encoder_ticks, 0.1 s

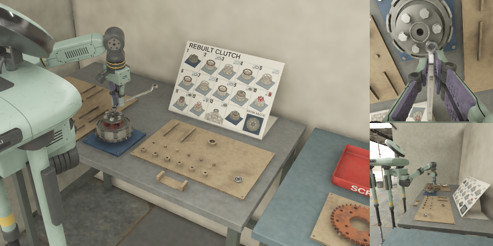R joints -79 108 62 118 66 104 140, 595 108 132, 7 6 -100, 10 99 6, 10. Torso joints 585. Base. Camera -301 -855 856, 68 50 -53, 61 -79 3
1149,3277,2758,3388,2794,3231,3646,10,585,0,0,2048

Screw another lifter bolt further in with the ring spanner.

1118,3324,2781,3386,2770,3206,3399,0,585,0,0,2048
